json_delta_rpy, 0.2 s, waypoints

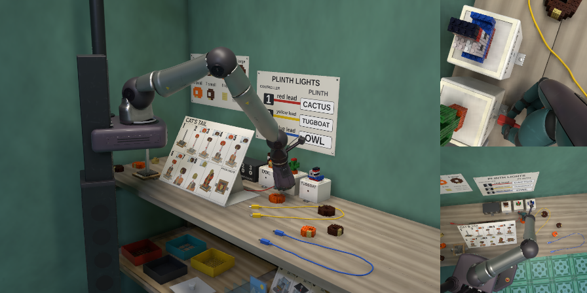R 588 -106 47, 14 79 -60, 27 -61 -74, 2, tips 17 34 124, 16 58 125, 6 45 63, -10 43 56, -22 42 51. Base. Camera -136 -1596 602, 29 93 -24, 95 -30 0

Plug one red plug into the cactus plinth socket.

{"arm": {"position": {"x": 2.8, "y": 0.5, "z": 0.3}, "rotation": {"roll": 0.0, "pitch": -0.1, "yaw": -0.1}, "grip": 0.00, "thumb": {"thumb_x": 0.0, "thumb_y": 6.0, "thumb_z": -2.0}, "index": {"index_x": 1.0, "index_y": -7.4, "index_z": -2.2}, "ring": {"ring_x": 0.0, "ring_y": 0.0, "ring_z": 1.0}, "little": {"little_x": 0.5, "little_y": 0.0, "little_z": 0.3}}, "base": {"forward": 0.1, "left": 0.0, "turn_left": 0.0}}
